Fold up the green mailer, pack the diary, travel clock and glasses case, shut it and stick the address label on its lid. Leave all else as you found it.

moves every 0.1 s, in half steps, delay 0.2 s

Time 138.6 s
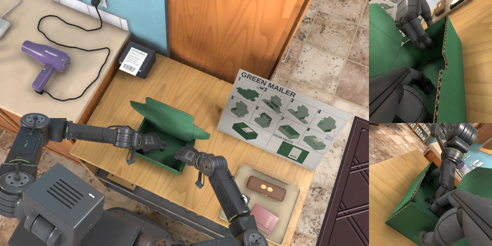C570 R502853338492599514415486551014t512524603i519550603m505551603r492535550l482534547e548795254 L473861351500600501402500479047t513491604i520432605m505431605r492466555l482467550e378798349

R498490499t503523491i500494499m499494499r500500499 Li500499501
R498492499500494500500t503524490i499493498m499492498l500500499 Lm500495502
R497492500500494500500t503524489i499492497m500491497l500500499 Lt502499501
R498492499500494500500t503526488i499491497m500490496 Li501498501
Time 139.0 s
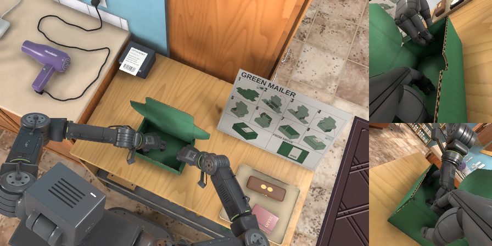C570 R503852337491599513414486549005t512529603i519547603m505548603r492535550l482534546e548794254 L473861351500600501402501479047t513492604i520433605m505432605r492466555l482467550e377798349

R500492500499494502500t504527487i499490496m500490495r500500499 Lt502498501
R499494502499494502500t504529486i498489496m499489495l500501499
R500496503498494503500t504530485i497487495m499487494 Li500498500m500495502
Rt504531484i497486494 Lm500495502
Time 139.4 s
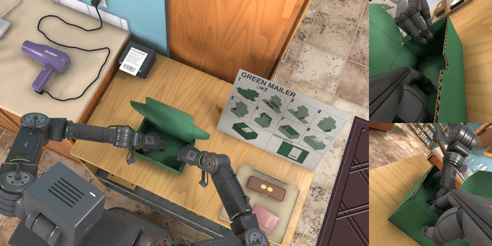C570 R503852337491599512412486546004t512530603i520546604m505547604r492535549l482534545e548794255 L473861351501600500402501479046t513491605i520432606m506432605r492466555l482467550e377798349

Rt504532483i498485493m501486493
Rt505532482i500484492m502486492r500501499
Rt505533481m502485492l500500499 Li501498500
Rt505535480m501485491 Lt502499500
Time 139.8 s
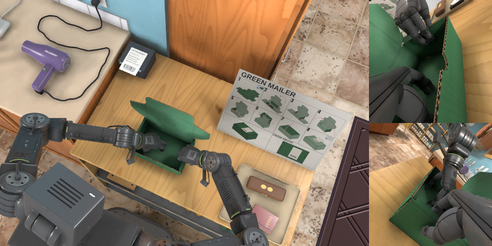C570 R503852337489599511411485544003t512530604i519546604m503547604r492535549l482535544e548794256 L473861351500600501402500479046t513490605i520432606m505431605r492466555l482467550e377798349

Rt505536479
hold
hold
Lm499495501
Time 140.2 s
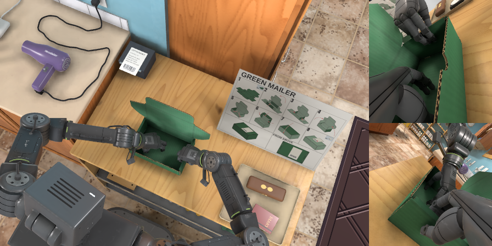C570 R503852337489599511411485544003t513530604i521546604m506546604r492536548l481535543e548794256 L473861351500600501402501479047t513490605i520431606m506431605r492466555l482467550e377798349

hold
Li500499499
hold
Lm499495502
Rt504536478i495483491r499500499 Li500501500
hold
Li500501501
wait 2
Lm500494502
hold
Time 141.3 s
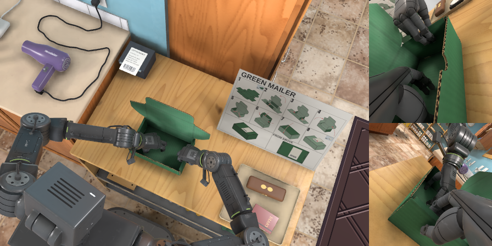C570 R503852337489599511411485544003t513530604i520546604m506546604r491536547l481535543e548794256 L473861351500600500402500479047t512490604i520431605m505431605r492466555l482467550e378798349

R500496500 Lt502498500
R500496500498500499500 Li499500500
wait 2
Lt502498501
hold
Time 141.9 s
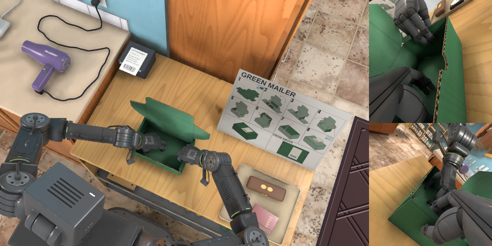C570 R503852337490599511411486544003t513530604i520546604m506546604r491536547l481535543e548794256 L473861351501600500402501479047t512490604i520431605m505431605r492466555l482467550e377798349

hold
R500506500t502529485i497487494m498489495l500500499
R498518499500500497500t501526487i497488494m498491495
R497526500496500492500
R497534500493500487500t501528486m499489495 Li500501500
Rt505532483i496487494m499486493 Lm501495502
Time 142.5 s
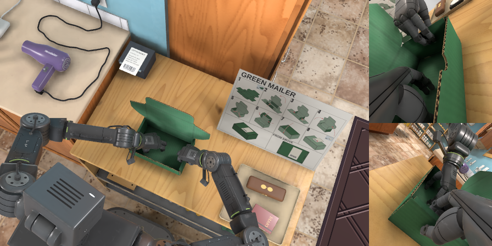C570 R503852337490599511411486544003t513530604i521546604m505546604r491536547l481535542e548794256 L472861351500600501402500479046t512490605i520431605m505431605r492466555l482467550e378798349

Rt505535480i496485493m500485492 Lt503499500
R500530500t506536478i497484492m499484491 Lt503500500m501496502
hold
Lm501497502
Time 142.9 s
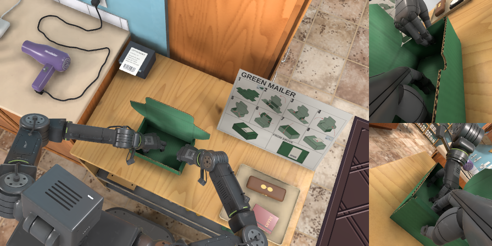C570 R503853337496599509411492545003t513531604i520546604m505546604r491536546l481535542e548794258 L472861351500600501402500479046t512489605i520432605m505430605r492466555l482467550e378798349

Lt503500500
hold
Lt503501500
R500524500498502503500t502520492i497492497m500492496 Li500499500
R501516498502508507500t500500501i500499500m500499500 Lm501497502
R501508498506514512500t500499500i500501500m500501500
R502500497509516515500t500499500i501502500m499502500 Lt503501501m501498501
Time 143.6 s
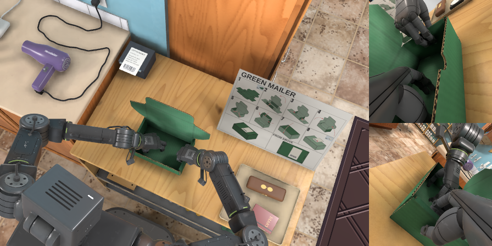C570 R503853337496599510411492545004t513530604i520546604m505547604r491536546l481535542e548794258 L472861351501600501402501479046t512489604i520432605m505430605r492466555l482467550e378798349

R502494497511514519500t500500499i501503500m500502500
R501492498513508523500t501500499i501503500m500503500 Lt503500501
R500492500514502524500t501493500i500509501m500509501r500499502l501498502
R497494500514500524500t501490500i499510501m500510501r500498505l501498504
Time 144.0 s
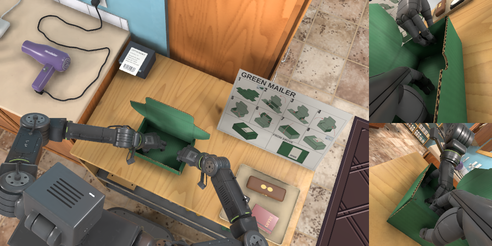C570 R503852337488598516416482551010t512526604i521548604m505549604r491536547l481535542e548795253 L473861351500600501402500479046t513490604i520432605m506431605r492466555l482467550e377798349

R497496500516498525500t500492500i499508501r500499503
R497500500516498525500t500497500i499504500r501498503l501500505 Lt502500500
R497504500r500499504 Lm500497502
R496512502503500505500i500501500
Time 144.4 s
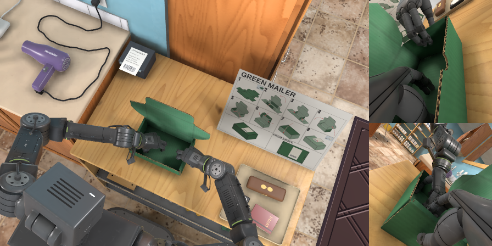C570 R502851338474594524420465548028t513518604i521558605m505559605r491534551l482533546e547797249 L473861351500600500402500479046t513490605i520432605m506431605r492466555l482467550e378798349

R495516503495502491500i500501500r500501503
R492518504488502480500m500501500r500500501l500500501e513482523 Lt502499501i501499500m499496502
R493516502483502474500r500500501
R492518504480502471500r500500502
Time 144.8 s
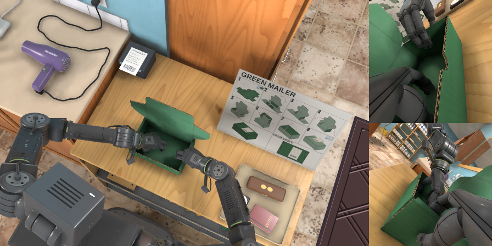C570 R501852338472592526421462548029t513518604i520560605m505560605r492534554l482533549e545800248 L473861351500600501402500479047t513491604i520432605m506432605r492466555l482467550e378798349

R492520504481502475500
R493520505485502480500 Li499500500
R495520503490500487500 Lt503499500
Rr500500506 Lm501496501
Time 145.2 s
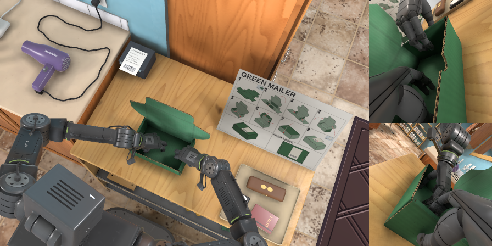C570 R501853338487598518417479552030t513518604i520560605m505560605r492533551l482533550e548795253 L473861351500600501402500479047t512490605i521431605m505431605r492466555l482467550e378798349

Rr500501507
Rr500501508
Lt503500500i500501500
Rr499502509 Lm501497502
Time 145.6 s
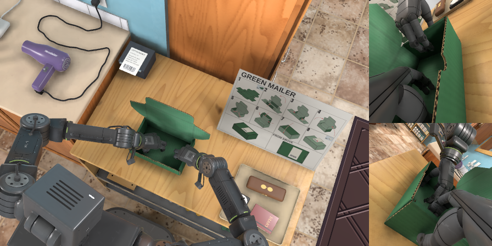C570 R501853338491598516416484552030t513518604i520560605m505560605r492533550l482533550e548794254 L472861351500600501402500479047t512490604i520431605m505431605r492466555l482467550e378798349

R496516502t500502500i500498500m500498500r499502508
R498506499493498499500t500504500i500496500m500495500r500501506
R500494497493496499500i500496500r500501505
R501490496494494501500t499504500i500496500m500495500 Li500501500
R502488497497494500500i500496500m500495500
R502488497498494499500t500499500i500496500m500495500r500500501
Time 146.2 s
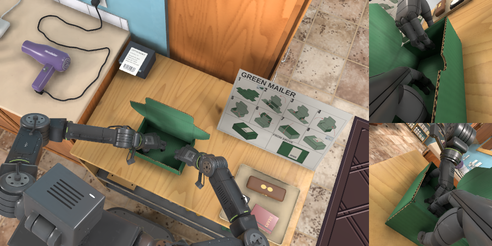C570 R501853338491599514416485552022t513521604i520556605m505556605r492533554l482533550e549794255 L473861351500600501402501479047t513491604i520431605m505432605r492466555l482467550e378798349

R502492497498494499500i500495500m500495500
R502496497498494499500i500495500m500495500
R502500497500494500500i500495500m500495500
R502500497500494500500i500495500m500495500 Lt502498501
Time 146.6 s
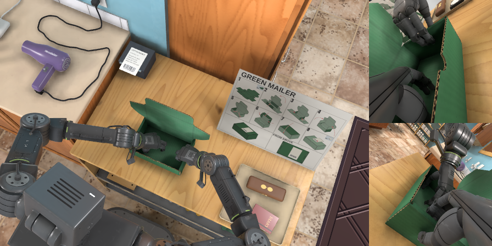C570 R502851337491599513414486549017t513521604i520551605m505550605r492534556l482533550e549793255 L473861351500600501402501479047t513491604i520431605m506432605r492466555l482467550e377798349

R502500497500494500500i500495500m500495500
R503500500497494500500i500495500m500500499 Li500501501m500496502
R503502502496494502500t500506499i499498499m500497498 Li500500501
Rt501519495i497492496m500491495r500500498l500500499 Lt502499500i500499500
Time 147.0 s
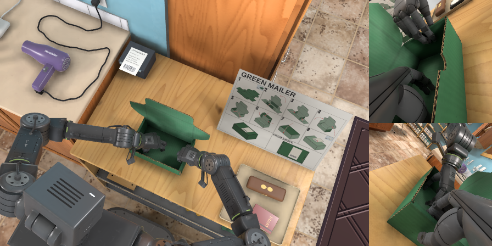C570 R502851337491599513412486546013t513520604i521546606m505546606r492534556l482533550e549793255 L473861351500600501402500479046t513490605i520432605m506431605r492466555l482467550e378798349

Rt503531488i496486493m499485492l500500498
Rt505533482i496482490m498481488r500500497l501500498
Rl501500498 Lm499496501
Rt505532482i494480489m498479487r500500498l501500498
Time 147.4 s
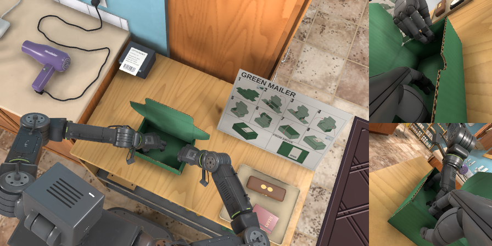C570 R502851337489599511411485544004t513528603i521545605m506545605r492534554l482533549e549793256 L473861351500600501402501479046t513490605i520432605m506431605r492466555l482467550e378798349

R502500501r500500498l500500498
Rm498479487r500500498l500500498 Lt502499500
Rt505532482i495480490r500500498l500500498
hold
Rr500500498l500501498
hold
Lm499497502
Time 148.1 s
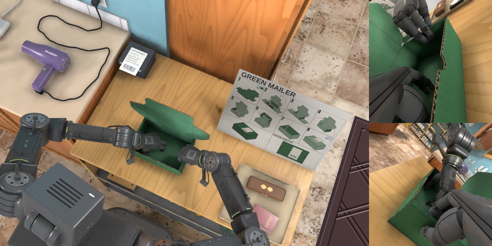C570 R502851337489599511411485544003t513529603i520544605m505545605r492533549l482534544e549793256 L472861351500600500402501479046t513490604i520431605m505431605r492466555l482467550e378798349

Ri495480489r500501499l500501499
hold
Lt502499501
hold
Rr499501499 Li501499500m500497502
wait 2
R502512501500500497500
R502524501498500496500 Li500501500
R502532501495500491500
R502540501493500487500
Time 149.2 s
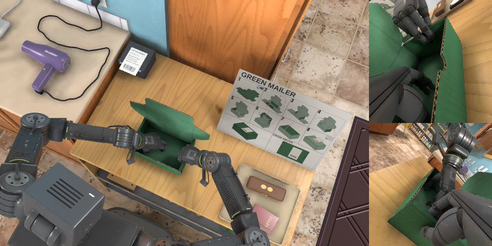C570 R502851337489599511411486544003t513529603i520544605m505545605r491535547l482535543e549793256 L473861351500600501402500479047t513490605i520431605m505431605r492466555l482467550e378798349

hold
R504538501t505533482i495481490m498481489r500501500 Lt502501500
Lm500499501
Lt502502500m500500501
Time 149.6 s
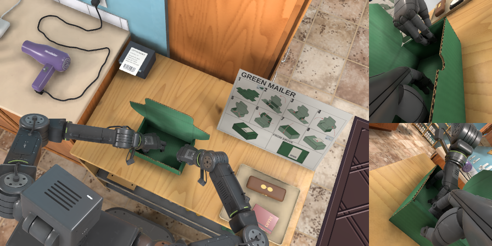C570 R502852337495599509411491544003t513528603i520543605m505544604r491535547l482535543e548793258 L472861350500600501402501479045t512488605i520432605m505430606r492466555l482467550e378798349

Lt502502500
Lt503502500m501500501
Lt503503500
Lm501501501
R506528499499504502500t502518493i498490496m499490495 Lt503503501i499500500
R506520499502510507500t499500500i500499500m500499500
R507510498506514512500t500499500i500501500m500501500 Li499499500
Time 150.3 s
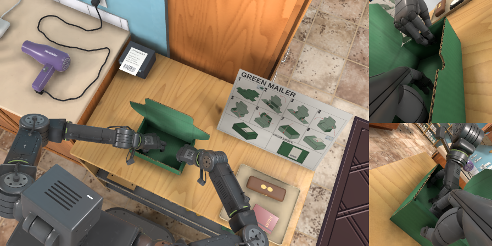C570 R502852337496599509411492544003t512528603i520543605m505544604r491536547l482535543e548793258 L472861351501600501402501479046t512489604i521432605m505430605r492466555l482467550e378798349

R504496498509516515500t500498500i499501500m499501500
R505490497512514517500t501499499i500502499m500501499 Lm500500501
R501490498514508521500t500498500i500502499m499501499
R500490500517504524500t500492501i500513500m500510499r500498502l500499503
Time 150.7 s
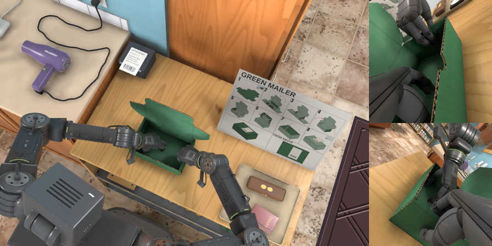C570 R502853337492599512414487549008t512526603i520546606m506547605r491536547l482535543e549794255 L473861351500600500402500479046t513490604i520432605m506431605r492466555l482467550e378798349

R499492502516500525500t500491501i500517499m500514499r500500503
R497496500516498525500t500494501i499511500m499512500r500499503l501498503
R497498500516498525500t500499501m499505501l501499504 Li500498500
R494504501i500499501m499500501r500498503l500500503 Lm500499502
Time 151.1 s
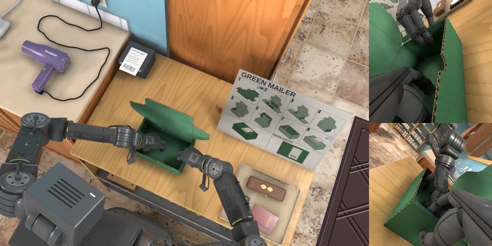C570 R502851337480596521418471550024t512520603i520557605m506556604r491535549l482534545e548795250 L473861351500600500402500479046t513491605i520432605m506432605r492466555l482467550e378798349

R496512502503500505500r500498503 Lt502500501
R495518503495500491500m500499500l500500502e503492515 Li501498501
R493518505488502480500r500500502 Lt501500500
R492514504483502474500 Li500501500m500498501
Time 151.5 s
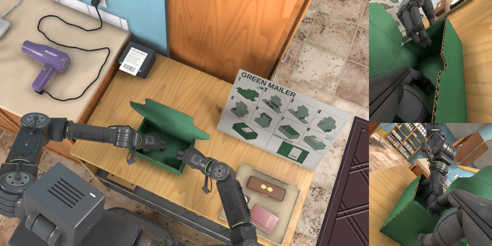C570 R502851338469591527422459547029t512518604i520560606m505561605r492533553l482533548e546799248 L473861351500600501402500479047t513491605i520431605m506432605r492466555l482467550e378798349

R492516504480502471500r500501503 Lt500497500m500501500
R492518504481502475500 Lt500491499i500505499m500504499r500500498l500500499
R493518502485502480500r500502505 Lt501487499i500507500m500506499l500500498
R493518502490500487500r500502506 Lt501489499m500505499r500500497
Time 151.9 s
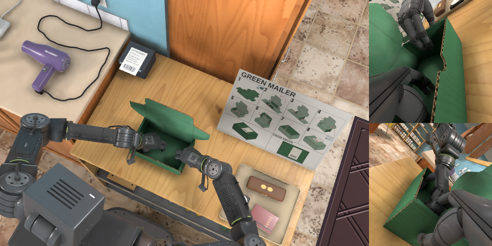C570 R501853338482596521418474551029t512519604i520560606m505560605r492533551l482533550e548795252 L473861351500600501402500479047t512491605i520430605m505432605r492466555l482467550e378798349

Lt501491499i500506500m500501500l501500498
R496518502r500502507 Lt501494500i500505500m500498501r500500498l500500498
Rr499502508 Lt501495500i500504500m500497501r500500498
Lt501496500m500497500r500499498
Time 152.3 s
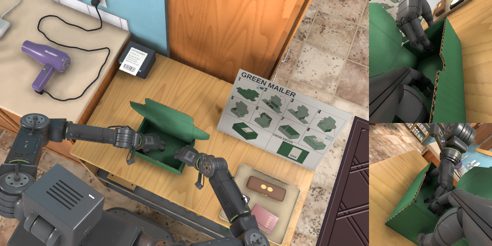C570 R501853338491598516417484553029t512519604i520560606m505560605r492534550l482533550e549793255 L472861351500600500402500479044t512490604i520430605m505437604r492466553l482467548e378798349

Rr499501509 Lt501497500i500503500r500499499
R496516502t500503500i500496500m500497500r500500508 Lt501498500m500497500r500499501l500500501
R498506499493498499500t500505500i500494500m500495500r500500505 Lr500500502
R500494497493494499500i500494500m500495500r500500504 Lt501499500l500500502
R501490498t500505500i500494500m500495500 Li501502500r500500502
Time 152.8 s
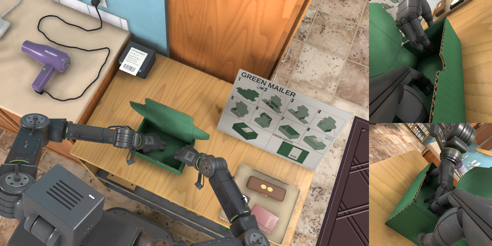C570 R501853338491598516416484553026t512520604i520558606m505559605r492534552l482533550e549793255 L473861350500600500402500479046t511490604i519430605m505433605r492465551l482467547e378798349

R501488498497492500500t501499500i500494500m500495500
R502488497i500494500m500495500
R502490497500494500500i500493500m500495500
R502496497498494499500i500493500m500495500 Lr500501501l501500501
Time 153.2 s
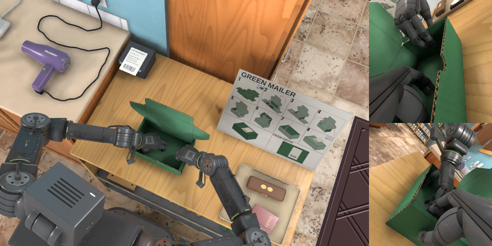C570 R502852338491599514415485550017t512522605i520550606m505552605r492534555l482533550e549792255 L473861351500600500402500479047t512491604i520430605m505433604r492465553l482467548e378798349

R501500498498494499500i500494499m500495500
R501500498500494500500m500495500
R501500498500494500500m500495500
R504500498497494500500t500512497i498493497m500496497r500500499
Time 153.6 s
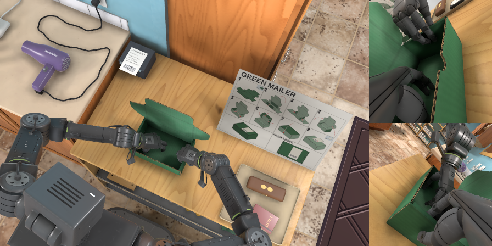C570 R502851337491599513413486547012t513521605i521544606m505546606r492534555l482533550e550792255 L473861351500600500402500479047t512491604i520430605m505433604r492466554l483467549e378798349

R504502501497494500500t502525491i496486494m499490493r500500498l501500498 Lm500499501
R504502501497496500500t504535483i493480490m499485489r500500497
Rt504534482i491479489m499483489l501500498
Rt504533482r500500498l500500498
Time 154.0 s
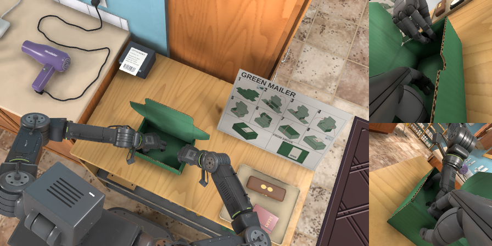C570 R502851337490599512411486544004t513527603i524543605m504544605r492534554l482533549e549792256 L473861351500600500402500479047t512491604i520430605m505433604r492466554l483467549e378798349

Ri491478488r500500498l500500498
Rr500500498l500500498
Ri492477487r500500498l500500498
hold
Rr500501498l500501498
hold
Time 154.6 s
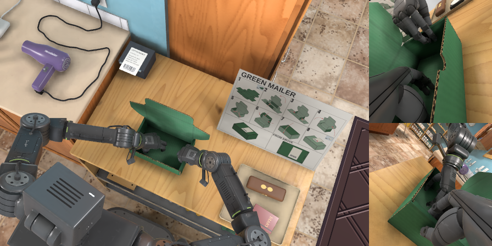C570 R502851337490599511411486544003t513528603i521544606m505545605r492533550l482533545e549792257 L473861351500600500402500479047t512491604i520430605m505433604r492466554l483467549e378798349

hold
hold
Rr500501499l500501499
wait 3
R503512500498500499500
R502524501498500496500
R502532501496500492500
R502538501494500488500
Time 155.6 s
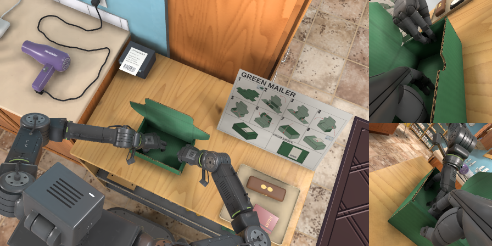C570 R502851337490599511411486544003t513529603i521544606m505545605r492535548l482535543e549792257 L473861351500600500402500479047t512490604i520430605m505433604r492466554l483467549e378798349

R502540501493500489500t505532482i493479489r499501499
hold
hold
hold
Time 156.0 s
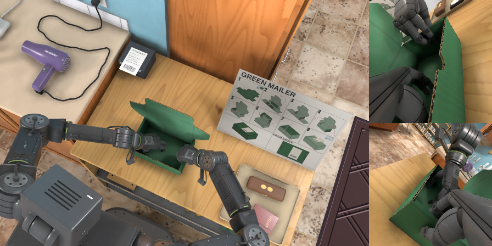C570 R502852337495599509411492544003t513528603i521543606m505544603r491536547l482535543e549792258 L472861351500600501402501479046t512489604i520429605m505432605r492466554l483467549e378798349

R506524499502506504500t503526489i495484492m499488494
R507514498505512509500t501509497i498494498m500496498
R505506497507516513500t500499500i500501500m499500500
R504500498510516516500t500499500i500501500m499500500
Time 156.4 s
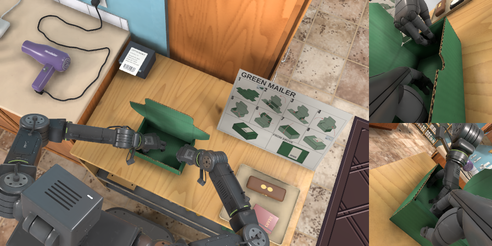C570 R502852337495599510411491545003t513528603i520543606m506544603r491536547l481535543e549792259 L472861351500600501402501479046t512489604i520429605m505432605r492466554l483467549e378798349

R501494498512510520500t500498500i500501499m499500499
R501492498515506522500t500498500i500502499m500501499
R500492500516502525500t501495500i500507499m500505499r500499501l500500501
R500494500516500525500t501489501i500516500m501512501l500500502
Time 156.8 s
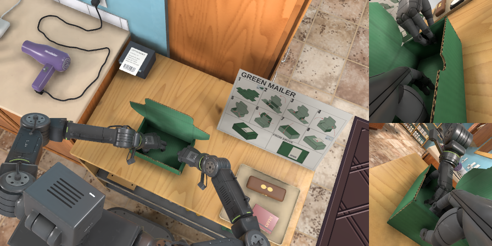C570 R502852337486598516416480551008t512525603i521545606m505547604r491536547l481535543e549793253 L473861351500600500402500479047t512491604i520430605m505433604r492466554l483467549e378798349

R499496502516498525500t500491501i499513500m501512501r500498505l500499503
R496500502515498522500t500496501m500507501r500499504l501498505
R496508502508500512500t500501501m500502501l501499503e492514497
R494514501498500499500t500503501r500500502l500500502
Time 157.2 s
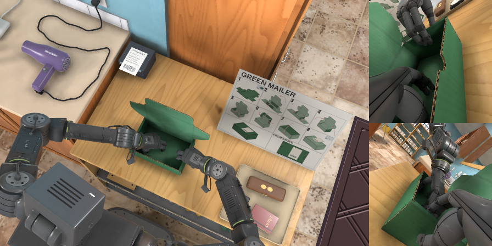C570 R502851337472593525420463548030t513516604i520559605m505559604r491534550l481534545e547796249 L473861351500600500402500479047t512491604i520431605m505433604r492466554l483467549e378798349

R493518502490500484500l500500501
R493516505484502475500t500501500r500500502l500500501
R492514504482502471500
R492516504481502472500r500501504l501500501
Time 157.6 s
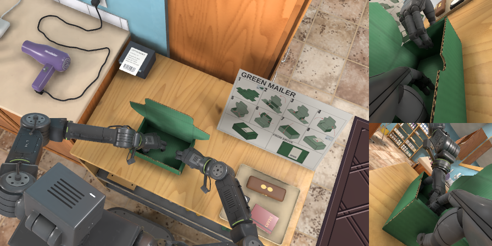C570 R501853338473593525420464548029t513518605i520560605m505560605r491534552l481534548e547797250 L473861351500600500402500479047t512491604i520431605m505433604r492466554l483467549e378798349

R492518504483502476500
R495518503488502483500
Rr500501506
Rr500501507
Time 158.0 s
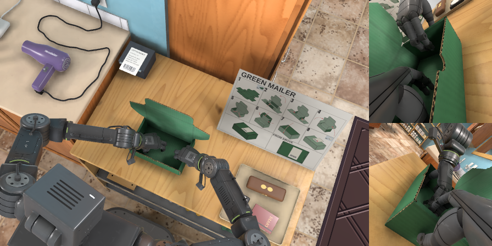C570 R501853338489598517417481552029t513518604i520560605m505560605r491534550l482534549e549793254 L473861351500600501402500479047t512491604i520430605m505433605r492466554l483467549e378798349

Rr500501508
R496516502494498501500r500501508
Rr500501509l500499501
Rr500501509
Rr500501510
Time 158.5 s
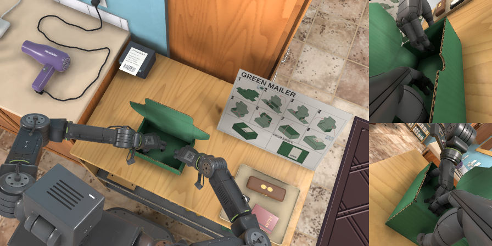C570 R501853338491598516416484553029t513518604i520560605m505560605r492534551l482534549e550792255 L473861351500600501402500479047t512491604i520430605m505433605r492466554l483467549e378798349

R497512500t500505500i500496500m500495500r500500506
R498500499494496501500r499500504
R501492498496494499500t500505500i500496500m500495500
R502488497496494499500t500499500i500496500m500495500
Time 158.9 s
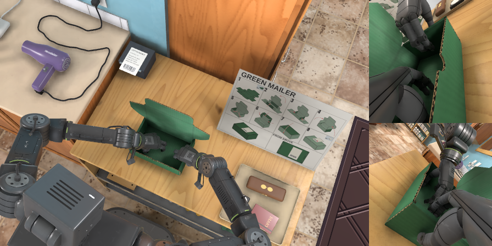C570 R501853338491598516416484552025t513520605i520558605m505557605r492534552l482533550e549792255 L473861351500600500402500479047t512491604i520430605m505433605r492466554l483467549e378798349

R501488498497494500500i500496500m500495500
R501490498497494500500i500495500m500495500
R502494497500494500500i500495500m500495500
R502498497500494500500i500495500m500495500
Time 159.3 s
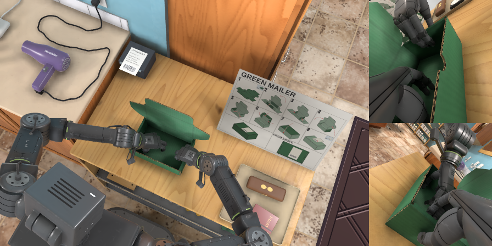C570 R501851338491599513414485550020t513520605i520553605m505551605r491534556l482533550e550791256 L473861351500600500402500479047t512491604i520431605m505433604r492466554l483467549e378798349

R502498497500494500500i500495500m500495500
R501500498498494499500i500495500m500495500
R503500500498494499500i500495500m500499500
R503502502497494500500t500503500m500498499
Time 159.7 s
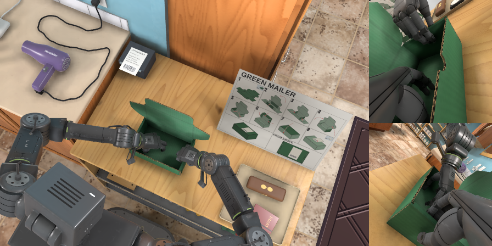C570 R502851337491599513413485547014t513519605i520547605m505546606r491534556l482533550e550791256 L473861351500600500402500479047t512491604i520431605m505433604r492466554l483467549e378798349

R503504502496494502500t501513497i499496498m499493496r500500499l501500499
Rt502526491i497490494m499487492r500500497l501500498
Rt504535483i496484491m498481488
Rt505534482i496483491m500481488l501500498
